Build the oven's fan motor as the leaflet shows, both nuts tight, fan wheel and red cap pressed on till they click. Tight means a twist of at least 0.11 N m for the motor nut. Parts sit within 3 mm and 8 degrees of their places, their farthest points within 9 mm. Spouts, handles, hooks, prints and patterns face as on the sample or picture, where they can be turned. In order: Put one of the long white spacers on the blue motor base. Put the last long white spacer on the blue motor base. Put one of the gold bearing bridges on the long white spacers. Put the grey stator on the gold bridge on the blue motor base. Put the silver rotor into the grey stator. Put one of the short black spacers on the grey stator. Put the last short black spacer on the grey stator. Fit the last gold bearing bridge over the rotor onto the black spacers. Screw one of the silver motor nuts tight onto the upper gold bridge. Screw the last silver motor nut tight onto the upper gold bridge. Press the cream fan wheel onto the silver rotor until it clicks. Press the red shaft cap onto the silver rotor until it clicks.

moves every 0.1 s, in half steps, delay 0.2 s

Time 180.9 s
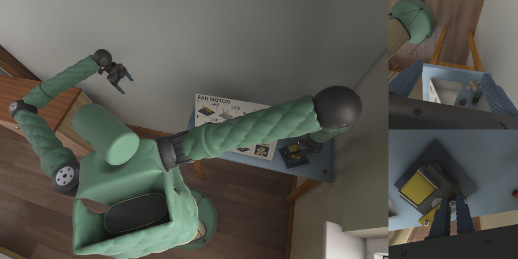C560 R609804364500600500596500473010e573633328 L363732456519598493536500593090e242697402

hold
hold
hold
R499496498
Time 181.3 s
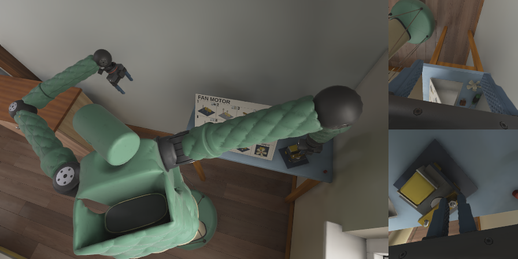C560 R609804363500600500596500473014e573633329 L363731456519598493536500593090e242697402

hold
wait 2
R497498497500456500500
R497498497500410500500
R499496496500390500500
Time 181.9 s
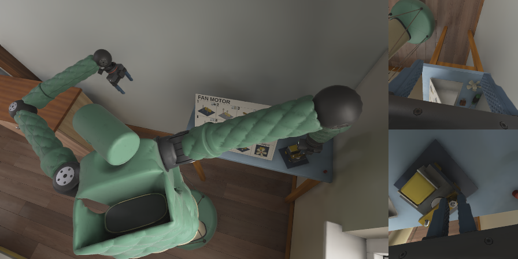C560 R609804364500600500596500473014e573633329 L363731456519598493536500593090e242697402

R499496496500390500500
R500496497500390500500
R499498498500392500500
R497498500500390500500
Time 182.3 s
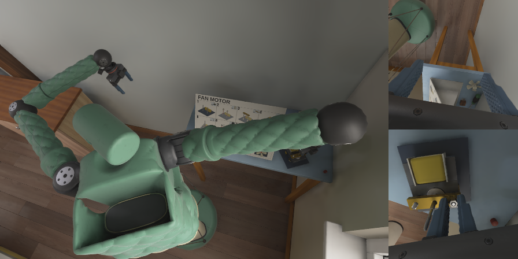C560 R609804363500600500590500543014e574637315 L363731456519598493536500593090e241697402

R499496498500390500500
R499496498500390500500e503538448
R499498498500390500500
R497498497500392500500
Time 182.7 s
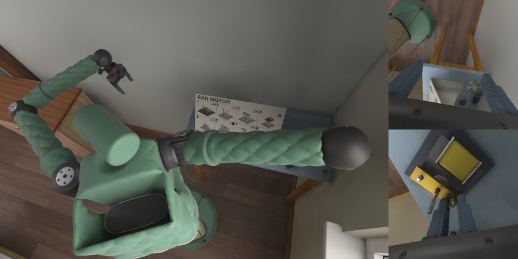C560 R609804364500600500531500595014e574643302 L363731456519598493536500593090e242697402

R499496496500392500500
R497496497500388500500
R499498498500388500500e504534471
R499498498500390500500
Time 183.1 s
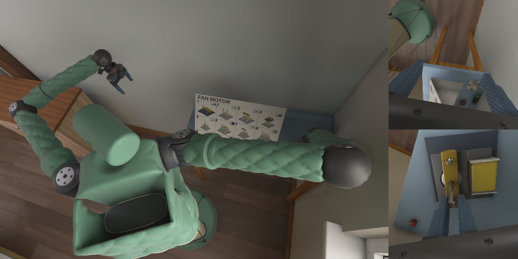C560 R609804363500600500455500589014e573650293 L363731456519598493536500593090e242697402

R500496497500388500500
R500496497500386500500
R497496497500388500500e501526483
R497498497500388500500
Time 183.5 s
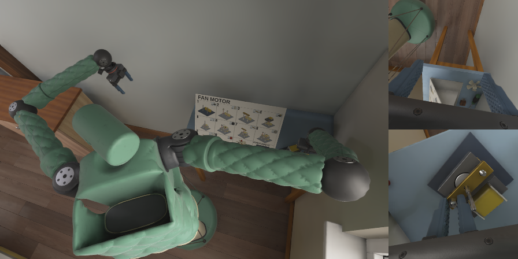C560 R609804364500600500404500528014e573655286 L363731456519598493536500593090e242697402

R499498498500390500500
R499496498500390500500e504522489
R499496498500388500500
R497498497502388499500
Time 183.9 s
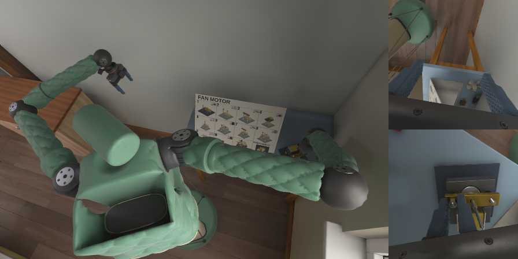C560 R609804363500600500413500450014e572659281 L363731456519598493536500593090e242697402

R497498497502390499500e502520493
R497496497500390500500
R500496497500398500500
R500496497500434500500e504514499
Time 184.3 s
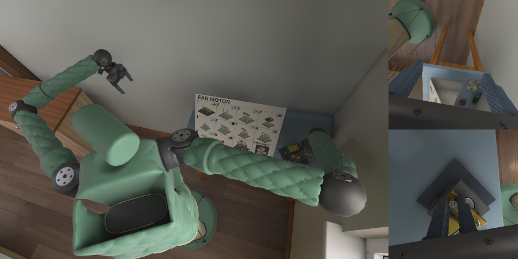C560 R609804364500600500476501403014e572663278 L363731456519598493536500593090e242697402

R499498498500476500500
hold
R497498497500500500492
hold
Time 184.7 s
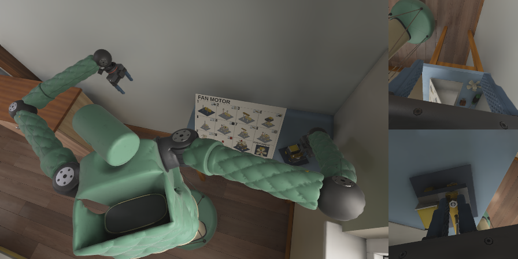C560 R609804364500600500525500403014e572665276 L363731456519598493536500593090e242697402

hold
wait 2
R497496497502500499504
hold
hold
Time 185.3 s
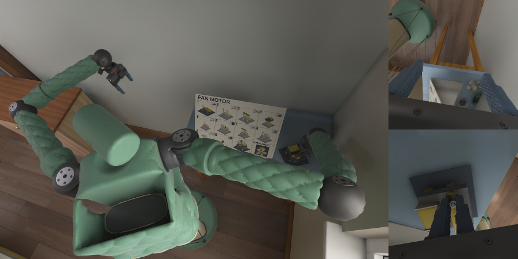C560 R609804364500600500525500403010e572665276 L363731456519598493536500593090e242697402

R497496497500500500500
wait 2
R497498497500534500500
R497500497500568500500
R497500497500582500500e508498519
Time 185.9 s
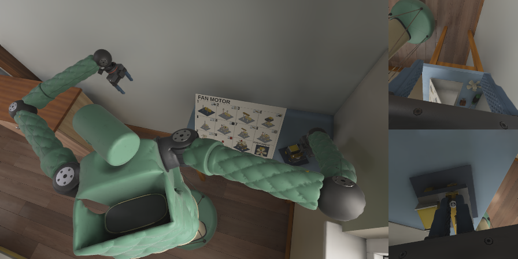C560 R609804364501600501522500403010e572665276 L363731456519598493536500593090e242697402

R497502497500586500500
R497504497500586500500
R497504497500586500500e510498521
R497506497501586502500
